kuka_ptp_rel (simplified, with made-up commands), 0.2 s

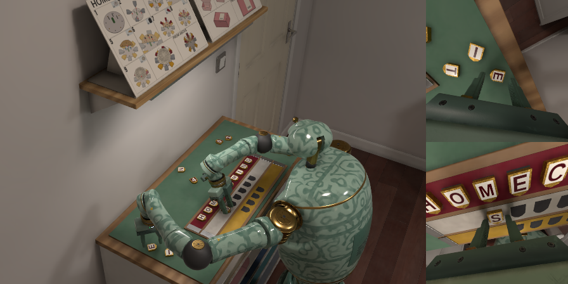R joints 98 -9 -84 74 148 -125 -57, 398 111 34, -39 -4 -92, 10 -99 0, 36. L joints 120 70 -106 94 129 -107 20, 516 442 47, 0 0 -100, 60 80 0, 51. Torso joints 208. Base. Camera -316 1269 1407, 45 -65 -61, -81 -59 3

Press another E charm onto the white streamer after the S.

R: PTP_REL {A1 1.13, A2 0.00, A3 0.17, A4 -0.05, A5 1.36, A6 -0.42, A7 0.41}
